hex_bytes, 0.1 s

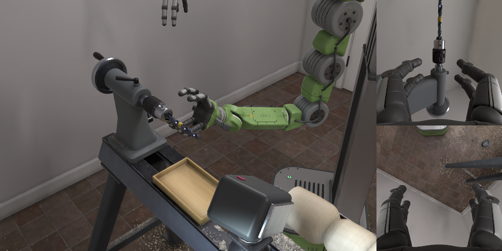R -70 497 1421, 0 100 0, -29 0 -96, 126, tips 18 -74 147, 18 74 147, -18 74 147, -18 -74 147. L -45 578 887, -61 -53 -59, 42 -85 33, 69, tips 18 42 147, 18 -42 147, -18 -42 146, -18 42 147. Camera 1649, -3 58 82, 100 4 0

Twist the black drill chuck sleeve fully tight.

done
